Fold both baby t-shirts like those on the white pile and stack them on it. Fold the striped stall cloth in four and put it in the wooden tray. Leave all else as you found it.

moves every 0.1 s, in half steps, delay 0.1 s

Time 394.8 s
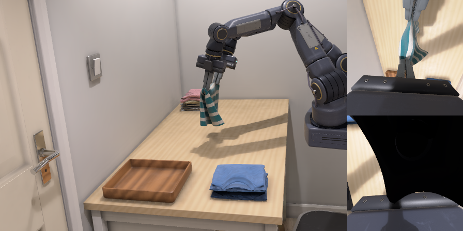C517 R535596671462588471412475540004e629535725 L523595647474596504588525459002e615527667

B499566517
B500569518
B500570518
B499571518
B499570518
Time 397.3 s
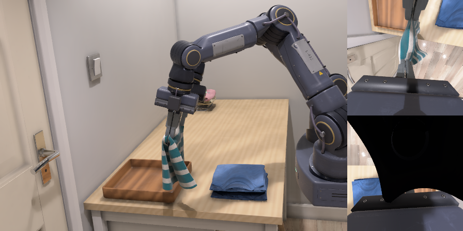C517 R495596542468588465406475522004e576535610 L488595516473596500594526477002e574527551

hold
hold
hold
hold
hold
hold
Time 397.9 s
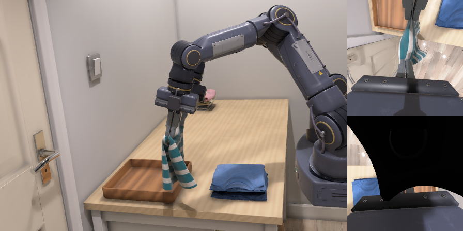C517 R495596542468588465406475522004e576535610 L488595516473596500594526477002e574527551

hold
hold
hold
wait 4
R500498506500500502500 L500498508500500502500
R496498514502502504500 L494500514502500504500
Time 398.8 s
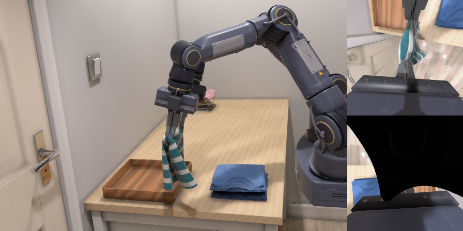C517 R495596542468588464406475522004e576535610 L488595516473596500594526477002e574527551

R488498526504502508500 L486500526504502506500
R480498534506502510500 L478502534506502510500
R474500544508502512500 L472502544508502514500
R470502550510504514500 L468504550510504514500
R468502552508504516500 L466504552510504514500
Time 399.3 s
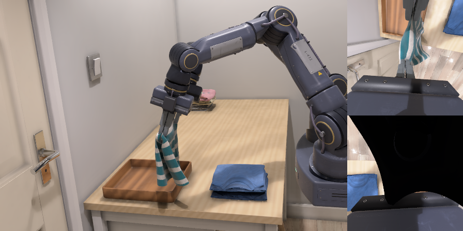C517 R489596551460587470409466523004e577534613 L482596525465594505591535477002e574528552

R466502550508504516500 L464504550508502516500
R464502550508504516500 L462504550508502516500
R464502548506502516500 L462506548506502516500
R462504548506502516500 L460506546506502516500
R462504546506502516500 L460506546504502516500
